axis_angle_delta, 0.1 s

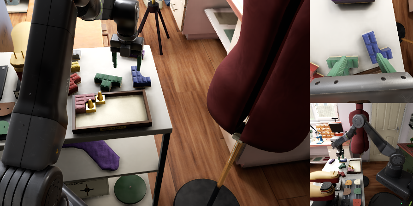R 627 240 68, -1 0 -100, 52 -85 0, 77. Base. Camera -17 -338 798, 57 38 -73, 62 -78 7

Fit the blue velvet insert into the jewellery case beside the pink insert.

position: 3.8 -0.2 -0.6; rotation: -0.01 -0.03 1.00 12.5
base: 0.0 0.0 0.0
